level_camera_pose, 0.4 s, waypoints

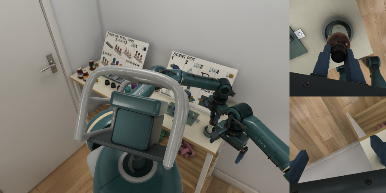R 312 676 464, 0 100 0, -60 0 80, 110. L 346 740 698, 1 100 -1, 26 -1 -96, 24. Base. Camera 855, -1 64 77, 100 2 0
R578669366500600500440500580110 L587685424501600499526499404024 B500500500

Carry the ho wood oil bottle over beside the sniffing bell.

L585677423500600499526499404015
